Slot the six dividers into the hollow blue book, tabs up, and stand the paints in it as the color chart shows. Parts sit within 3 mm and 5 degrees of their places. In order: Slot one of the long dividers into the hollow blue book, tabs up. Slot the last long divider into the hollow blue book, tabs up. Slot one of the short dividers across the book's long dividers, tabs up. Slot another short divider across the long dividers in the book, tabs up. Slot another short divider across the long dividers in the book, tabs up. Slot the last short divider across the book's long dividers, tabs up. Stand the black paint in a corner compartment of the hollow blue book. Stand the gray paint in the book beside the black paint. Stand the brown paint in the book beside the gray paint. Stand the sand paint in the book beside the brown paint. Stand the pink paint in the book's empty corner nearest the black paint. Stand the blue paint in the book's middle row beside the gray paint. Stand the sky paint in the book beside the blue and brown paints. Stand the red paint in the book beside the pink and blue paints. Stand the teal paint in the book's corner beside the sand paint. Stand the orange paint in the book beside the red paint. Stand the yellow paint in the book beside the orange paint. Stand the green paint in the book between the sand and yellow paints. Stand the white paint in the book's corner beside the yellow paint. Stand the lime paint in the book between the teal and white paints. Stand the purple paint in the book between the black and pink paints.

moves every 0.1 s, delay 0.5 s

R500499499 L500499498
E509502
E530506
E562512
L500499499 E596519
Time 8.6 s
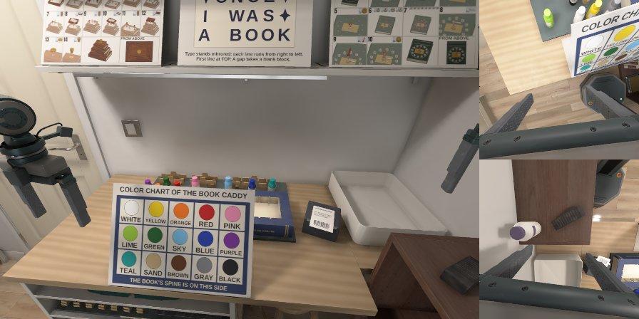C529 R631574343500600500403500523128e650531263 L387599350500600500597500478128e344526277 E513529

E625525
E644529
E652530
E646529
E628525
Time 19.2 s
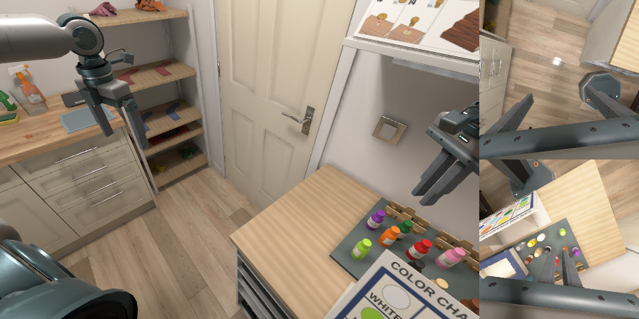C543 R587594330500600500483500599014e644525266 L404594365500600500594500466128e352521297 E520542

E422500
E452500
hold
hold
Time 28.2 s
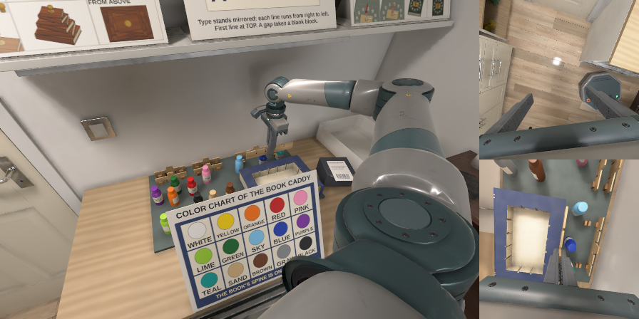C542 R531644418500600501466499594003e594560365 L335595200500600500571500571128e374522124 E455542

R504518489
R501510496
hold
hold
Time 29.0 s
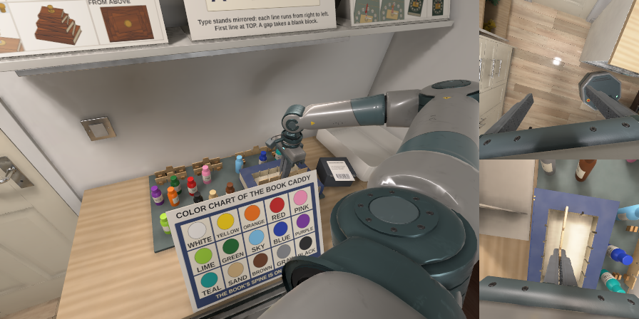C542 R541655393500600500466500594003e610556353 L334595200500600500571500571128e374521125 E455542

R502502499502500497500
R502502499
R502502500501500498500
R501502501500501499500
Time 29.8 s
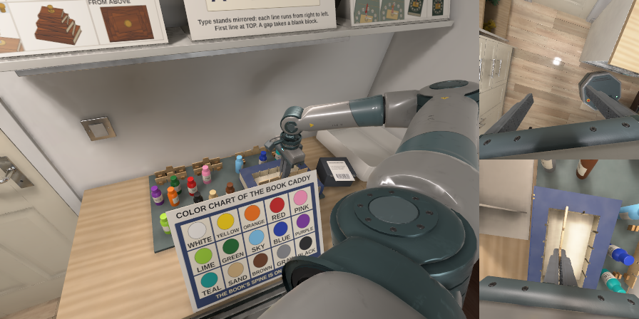C542 R541656393502600501466499594003e610557354 L334595200500600500571500571128e374521125 E455542

R499502498
R500502499500500501500
R500502500500498501500
R501502500500499502500
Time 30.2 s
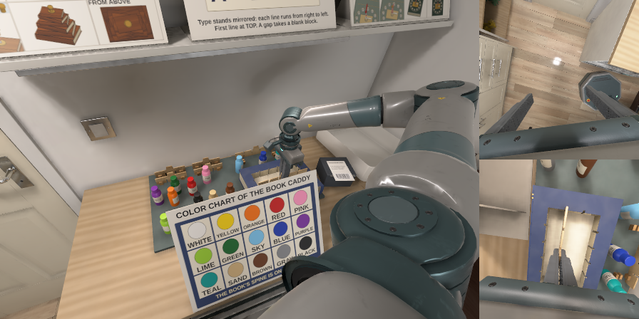C542 R541656393503600501466500594003e609557355 L334595200500600500571500571128e374521125 E455542

R501502500499500502500
hold
hold
R501499499
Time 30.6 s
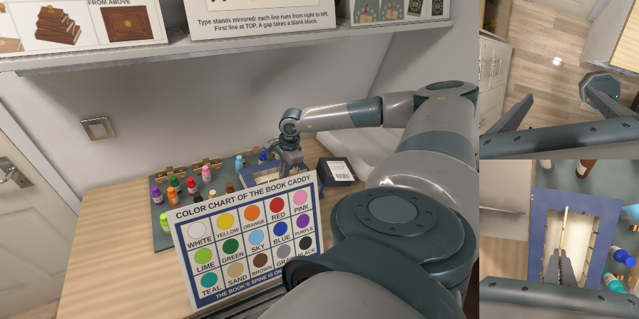C542 R541657393502600501466500594003e609557355 L334595200500600500571500571128e374521125 E455542

hold
hold
hold
hold
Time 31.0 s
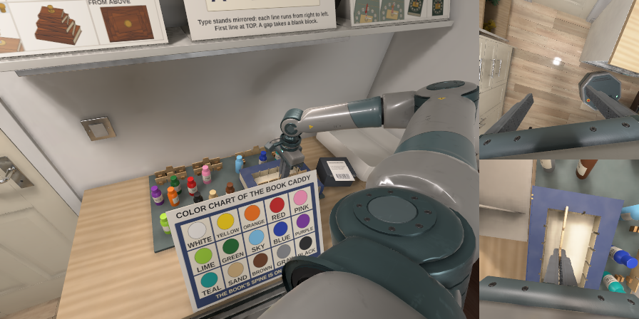C542 R541658393500600500466500594003e609557354 L334595200500600500571500571128e374521125 E455542

R502499499
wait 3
R501506499
R501512499
R501517499
R501517499
R501513499
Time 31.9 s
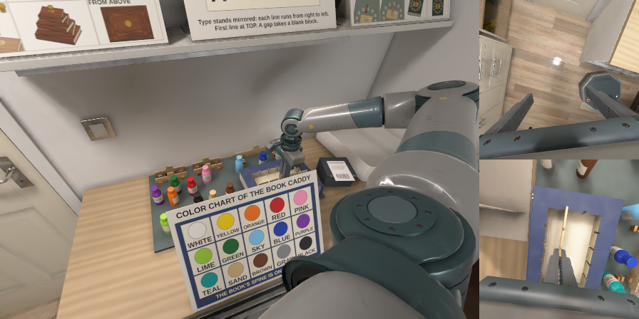C542 R541658393500600500466500594003e610557354 L335595200500600500571500571128e374521125 E455542

R501509499500500501510
hold
hold
hold
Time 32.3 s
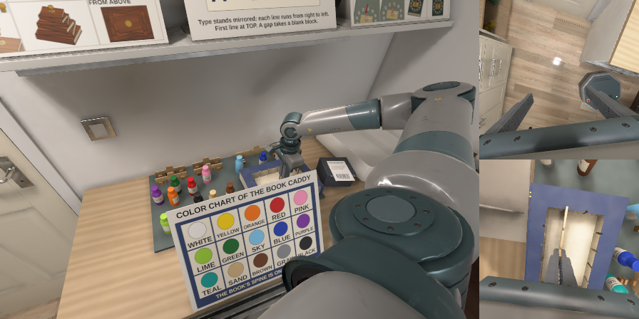C542 R541662393501600500466500594003e609558355 L335595200500600500571500571128e374522125 E455542

R500498500
R500489500
R500478500
R500460500
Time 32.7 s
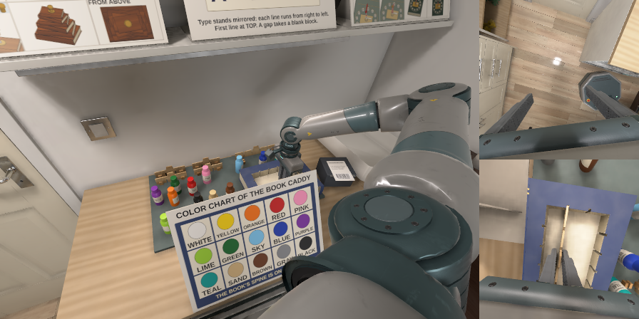C542 R541665392500600500466500594013e608559356 L335595200500600500571500571128e374522125 E455542

R499448503e508494492
R494447516
R488455532
R481471548
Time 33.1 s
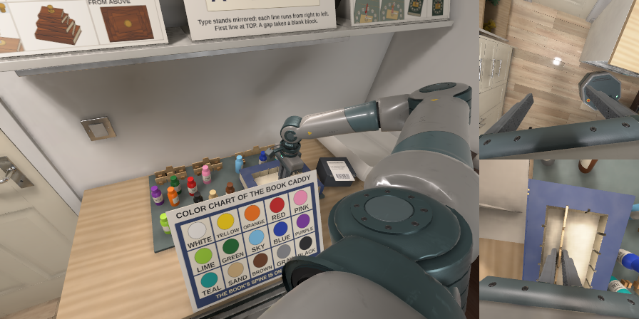C542 R541664393500600500466500594013e608559355 L335595200500600500571500571128e374521125 E455542

R477486557e461508531 Le499499501
R476497562e454508534
R476500563
R476502563502500500500
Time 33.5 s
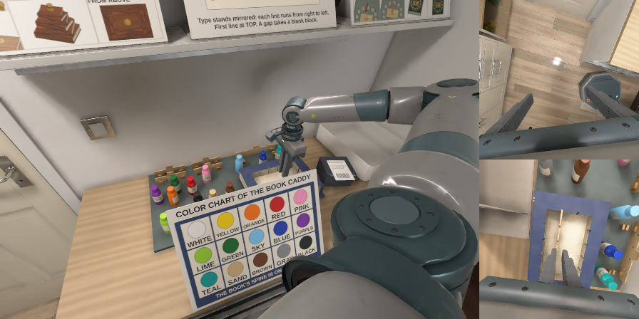C542 R540647396500600501466499594013e611555353 L334594200500600500571500571128e374521125 E455542

R476503563504500500500
R476503563505500501500
R477504561506500501500
R481507549506500501500
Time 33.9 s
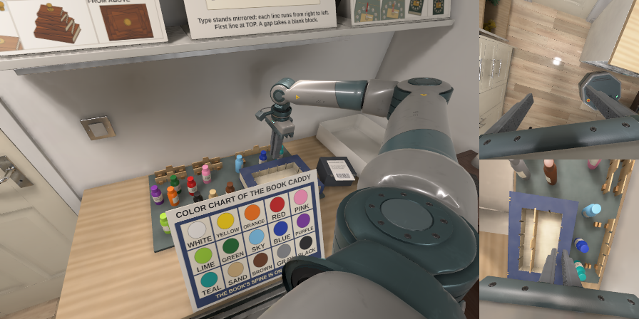C542 R533642415499600499466501594013e600558361 L334594200500600500571500571128e374521125 E455542

R487510535506500501500
R494509519505500501500
hold
hold
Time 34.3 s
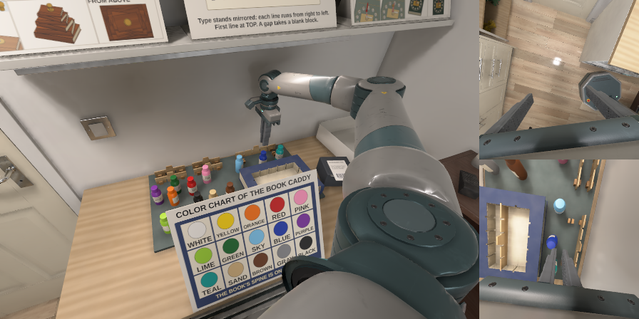C542 R524643437499600501466498594013e583561371 L335594200500600500571500571128e374521124 E455542

hold
hold
hold
hold
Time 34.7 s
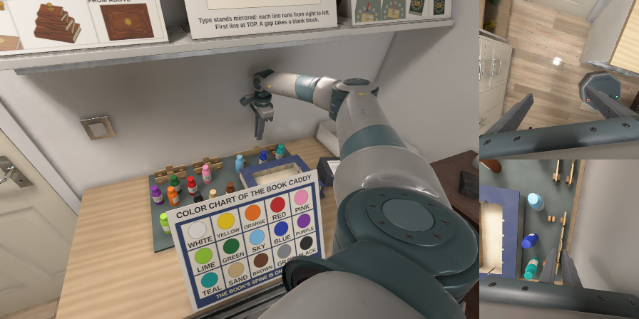C542 R520646448497600506466493594013e571564375 L335594200500600500571500571128e375522124 E455542

R500510500
R499522500501500500500
R498535501
R498540502
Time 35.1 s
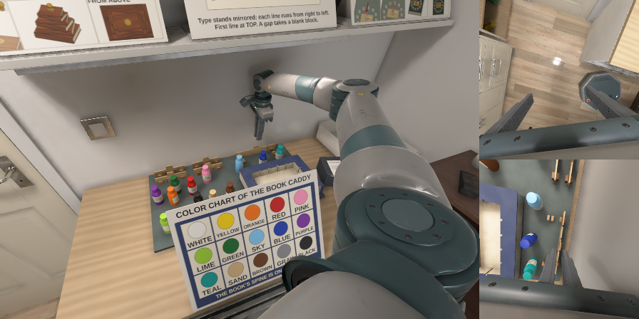C542 R520646449497600507466492594013e571565376 L335594200500600500571500571128e374522124 E455542

R499537502e484514503
R500528502
R500515501
hold
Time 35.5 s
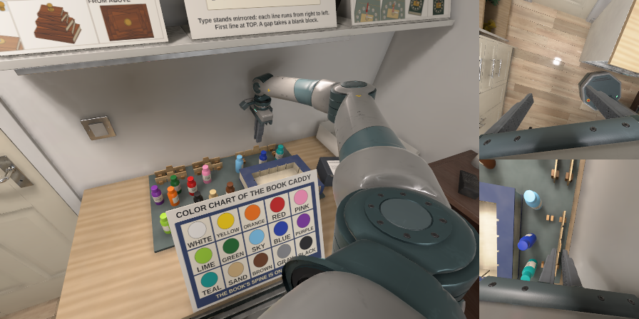C542 R519651449497600508466492594013e570566376 L335594200500600500571500571128e374522124 E455542

hold
R500499499500500500487
hold
R500499499
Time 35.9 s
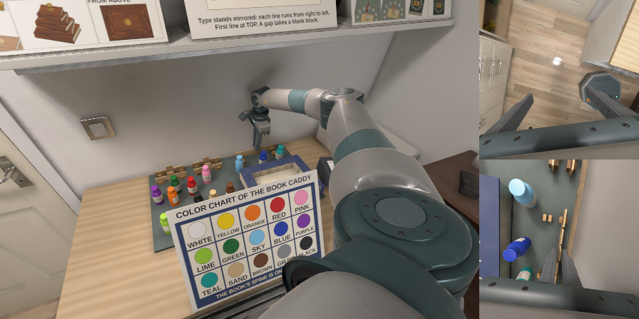C542 R519663450497600508466492594013e566571376 L335594200500600500571500571128e375522124 E455542

hold
hold
hold
R500489499
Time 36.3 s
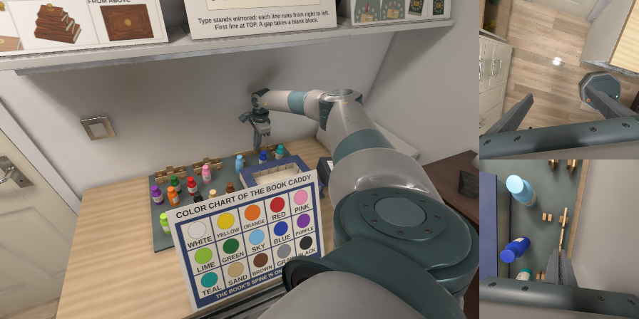C542 R519664450497600508466492594003e566571376 L335594200500600500571500571128e374522124 E455542

R501478498
R502461496
R504449491
R509445480499500500500
R513448468497500499500
R519460455495500498500
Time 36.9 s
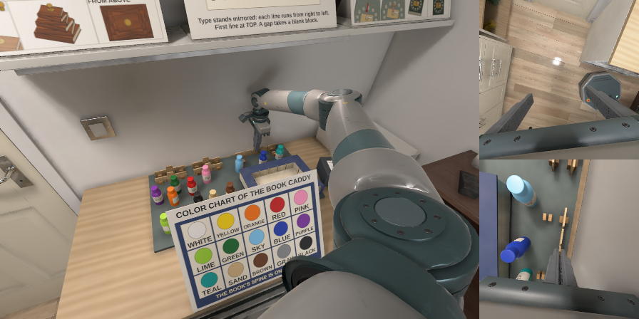C542 R519663450498600508466492594003e566571376 L335594200500600500571500571128e374522124 E455542

R522472447495500498500
R524484441494500498500
R524492439495500499500
R525498438495500499500
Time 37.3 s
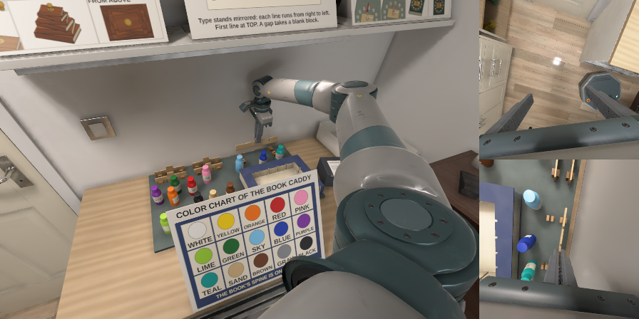C542 R520649447497600509466491594003e573565375 L335594200500600500571500571128e375522124 E455542

R525504438
R523514442
R520524450
R514530465
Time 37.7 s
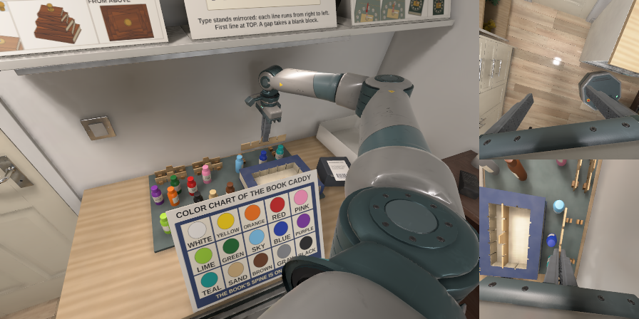C542 R526637431499600505466495594003e588560369 L335594200500600500571500571128e374522124 E455542

R508529481
R503519493
R501509498
hold
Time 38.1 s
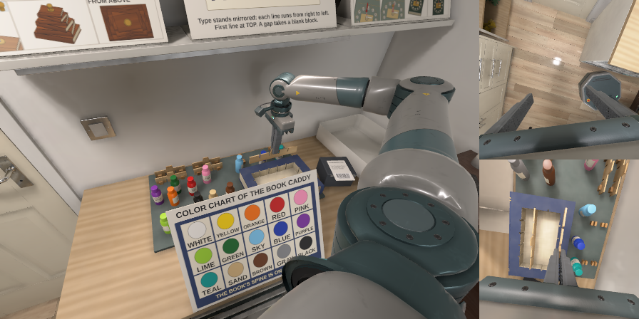C542 R534638411500600502466499594003e602557360 L335594200500600500571500571128e374521125 E455542

hold
hold
R502500499501500499500
R503502499501499498500
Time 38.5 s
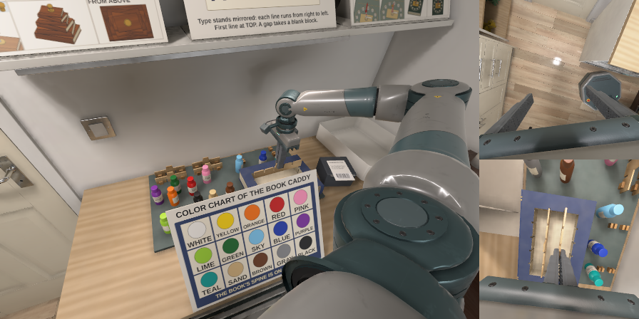C542 R538648402500600500466500594003e606558357 L334594200500600500571500571128e374521125 E455542

hold
R501502500501500499500
R500501501
R499501500500501500500
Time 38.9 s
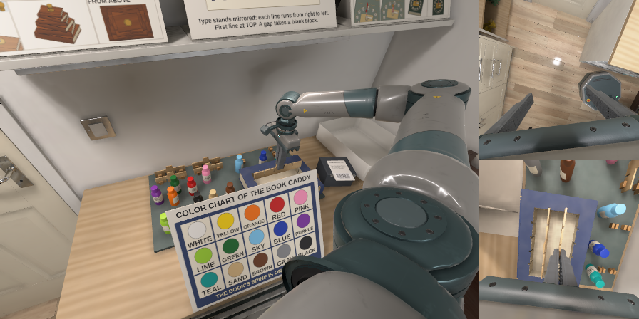C542 R538648402500600500466500594003e606558357 L335594200500600500571500571128e374521125 E455542

R499501499500501500500
R498502497
R499502497
R499502498500500501500
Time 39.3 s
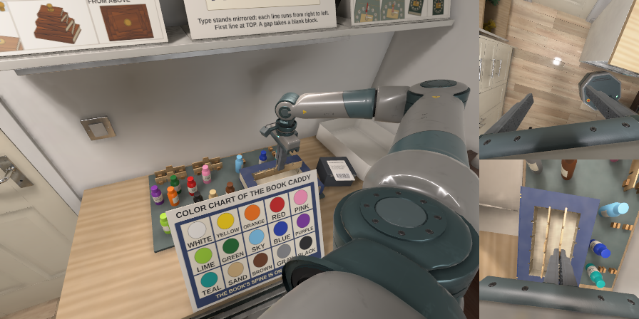C542 R538649402502600501465500594003e606558357 L335594200500600500571500571128e374521125 E455542

R500501499499499501500
R500501500499498501500
R501501500499499502500
R502502500
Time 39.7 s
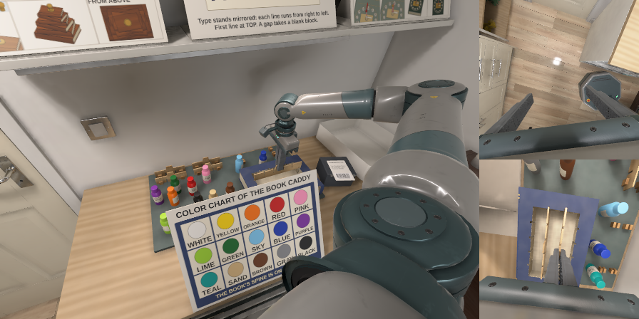C542 R538650402502600501466500594003e605558358 L335594200500600500571500571128e374521125 E455542

hold
hold
hold
R500505499
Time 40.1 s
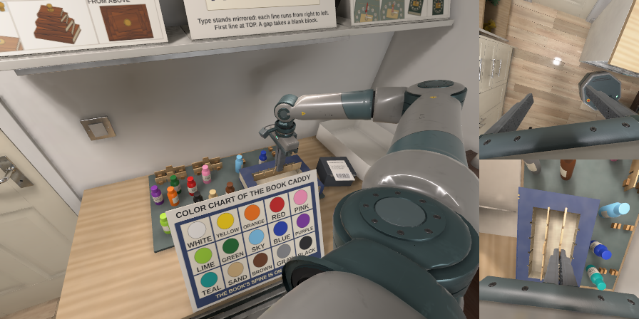C542 R537651402502600501466500594003e605558358 L334594200500600500571500571128e374521125 E455542

R500512499
R500517499
R501517499
R501513499
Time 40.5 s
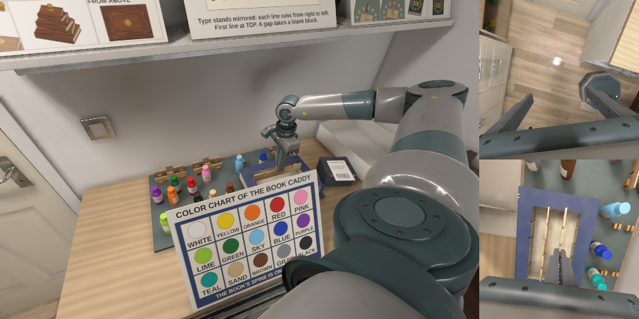C542 R538651402500600500465500594003e606558357 L335594200500600500571500571128e374521125 E455542

R501508499500500500511
hold
hold
hold
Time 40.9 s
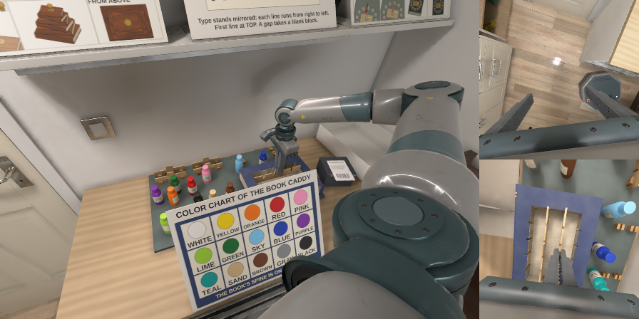C542 R538655402500600500465500594003e605559358 L335594200500600500571500571128e374521125 E455542

R501498500
R501489500
R500478500
R496465500
